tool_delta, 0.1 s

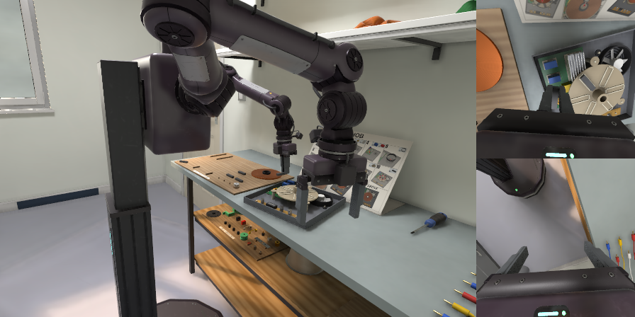R 188 253 502, 0 100 0, 97 0 26, 110. L 215 370 1140, 9 99 -11, 44 -13 -89, 12. Base. Camera 466, 1 27 96, 100 -2 0

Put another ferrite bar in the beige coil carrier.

R500500500500500500500 L518525503498502522497 B500500500
